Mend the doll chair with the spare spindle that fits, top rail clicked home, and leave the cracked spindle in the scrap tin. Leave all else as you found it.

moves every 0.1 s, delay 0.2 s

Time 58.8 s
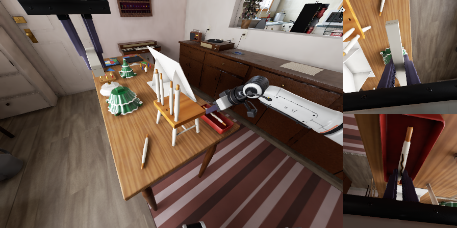C542 R555606371469582549415500447011e624559281 L452531335482594529415500447021e411492268 E492542

R500502500
hold
hold
hold
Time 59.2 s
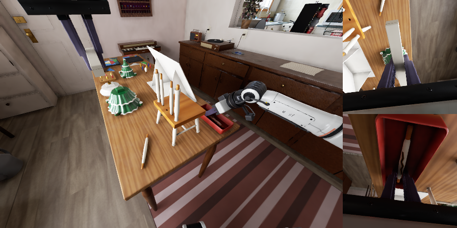C542 R555608371469581549415500447024e624560281 L452531335482594529415500447021e411492268 E492542

hold
hold
hold
R500487500
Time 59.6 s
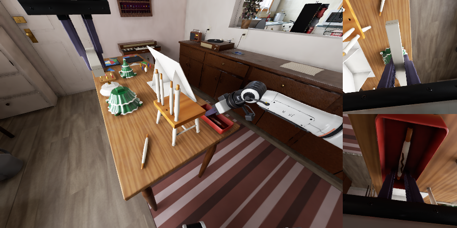C542 R555608371469581549415500447024e624560281 L452531335482594529415500447021e411492268 E492542

R500473499
R497465495
R493462489499500500508
R488460481
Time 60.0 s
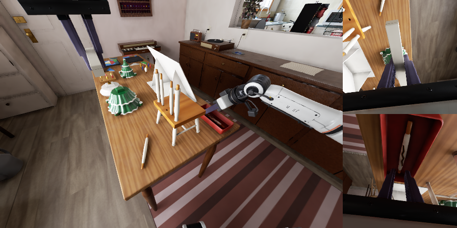C542 R554599370469581549415500447024e624557282 L452531335482594529415500447021e411492268 E492542

R484459474500500500500
R483458471
R482459471
R481459471
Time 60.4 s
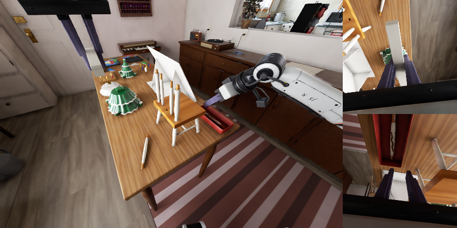C542 R548580360469581549415500447032e625552283 L452531335482594529415500447021e411492268 E492542

R481460470
R480462469
R478466467
R475472463
